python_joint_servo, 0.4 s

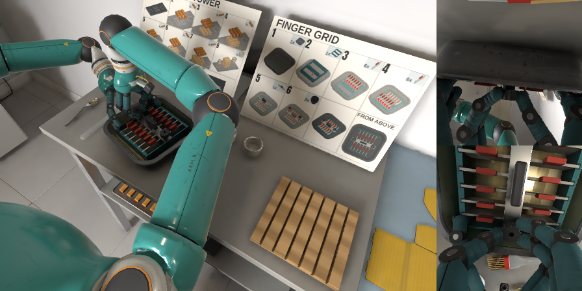R joints 125 32 -67 76 95 -100 -93, 537 36 62, 0 1 -100, -96 27 0, 14, tips 0 -15 144, 12 16 146, -12 16 146. L joints 115 58 -87 72 -19 75 0, 536 41 49, -40 -78 -48, 90 -43 -6, 126, tips 0 74 146, 12 -73 147, -12 -73 146. Torso joints 341. Camera 68 -328 594, 61 15 -78, 29 -96 4
right.servo_j([2.175, 0.565, -1.170, 1.321, 1.651, -1.752, -1.621])
right.gripper.move(0.014)
right.move_thumb(0.000, -0.015, 0.144)
right.move_index(0.012, 0.016, 0.146)
right.move_middle(-0.012, 0.016, 0.146)
left.servo_j([2.003, 1.019, -1.522, 1.263, -0.328, 1.313, 0.002])
left.gripper.move(0.126)
left.move_thumb(0.000, 0.074, 0.146)
left.move_index(0.012, -0.073, 0.147)
left.move_middle(-0.012, -0.073, 0.146)
torso.move(0.341)

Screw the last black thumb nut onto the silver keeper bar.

right.servo_j([2.191, 0.580, -1.215, 1.332, 1.679, -1.717, -0.665])
right.gripper.move(0.000)
right.move_thumb(0.000, 0.003, 0.135)
right.move_index(0.012, -0.002, 0.139)
right.move_middle(-0.012, 0.000, 0.140)
left.servo_j([1.993, 1.016, -1.525, 1.262, -0.334, 1.308, -0.009])
left.move_thumb(0.000, 0.072, 0.147)
left.move_index(0.012, -0.070, 0.148)
torso.move(0.343)
